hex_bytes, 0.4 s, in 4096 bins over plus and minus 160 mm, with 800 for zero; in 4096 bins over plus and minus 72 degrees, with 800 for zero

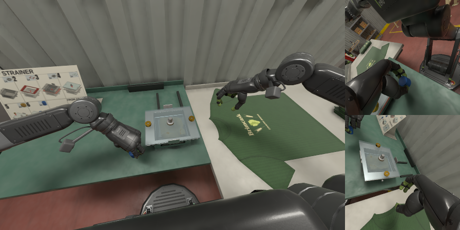R 233 352 343, 0 100 1, -79 0 61, 41, tips 15 19 124, 24 75 125, 6 75 125, -10 40 66, -22 40 60. L -155 443 175, 0 100 0, -94 0 35, 21, tips 14 -28 124, 24 -65 126, 6 -64 125, -10 -42 57, -22 -41 52. Base. Head -9 49. Camera 555, 0 77 64, 100 0 0

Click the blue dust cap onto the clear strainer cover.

80080080080080080093480080080080080080080080080080080080080080080041E67757B80080779FEE18008008008008008008008008008037F47F37F87EA7EE800800800800800
